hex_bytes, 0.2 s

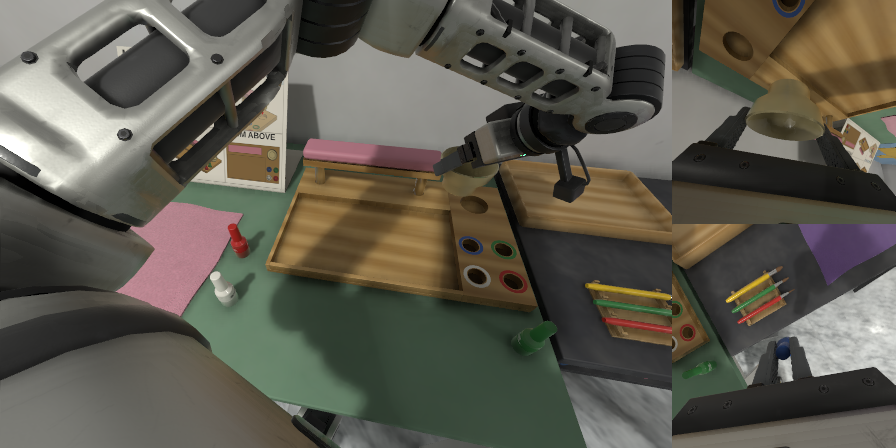R 516 291 61, 18 92 35, 89 0 -46, 17. L 221 270 386, -21 79 58, -94 -1 -33, 90. Base. Head 31 48. Camera 1234, 0 74 67, 100 0 0

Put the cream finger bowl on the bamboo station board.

800800800800800800FFF7E170785791A7FE978467800800800800800
